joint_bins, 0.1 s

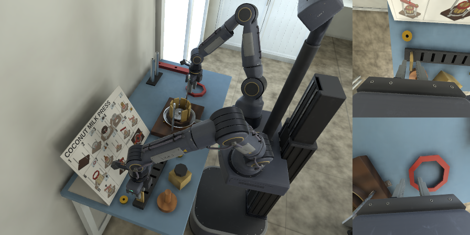R joints 18 20 2 119 -32 40 31, 371 -315 49, 0 0 -100, -39 -92 0, 34. L joints 20 29 -2 88 -22 57 -21, 471 407 90, 0 0 -100, -17 -99 0, 25. Torso joints 476. Base. Camera 303 865 1005, 9 -69 -72, -98 -19 7

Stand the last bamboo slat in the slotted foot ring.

128 128 128 128 128 128 128 80 128 128 128 128 128 128 128 0 128 128 128 128
